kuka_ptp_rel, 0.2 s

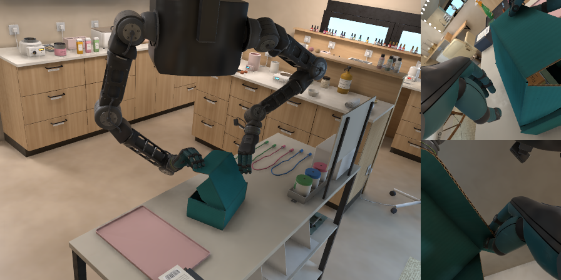R joints -4 19 -89 69 -132 -101 131, 190 2 1064, 95 32 -3, 2 3 100, 0, tips 16 40 124, 21 53 125, 3 52 125, -12 50 122. L joints -33 66 -47 136 -34 -43 54, 187 191 1036, 16 11 -98, -77 63 -5, 30, tips 15 -24 124, 21 -69 126, 4 -69 125, -12 -69 121. Torso joints 661. Base. Camera 1311 -389 1770, -84 31 -45, 30 95 11

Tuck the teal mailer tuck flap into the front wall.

R: PTP_REL {A1 0.01, A2 -0.09, A3 0.00, A4 -0.08, A5 0.00, A6 -0.01, A7 0.02}
R: SET_thumb({thumb_x -1.2, thumb_y 0.1, thumb_z -0.1})
L: PTP_REL {A1 11.29, A2 -5.69, A3 -2.30, A4 -3.61, A5 19.30, A6 1.02, A7 -9.05}
L: GRIP(30.0)
